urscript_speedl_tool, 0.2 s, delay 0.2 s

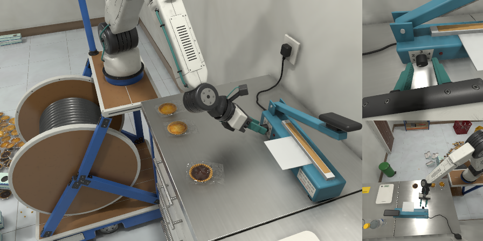R 227 638 724, 82 56 9, 24 -21 -95, 41. Camera 686, -1 64 77, 100 2 0

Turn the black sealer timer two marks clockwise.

speedl(in_tool([-0.001, 0.002, 0.002, 0.00, 0.00, 0.00]), a=5)
rq_move(160)
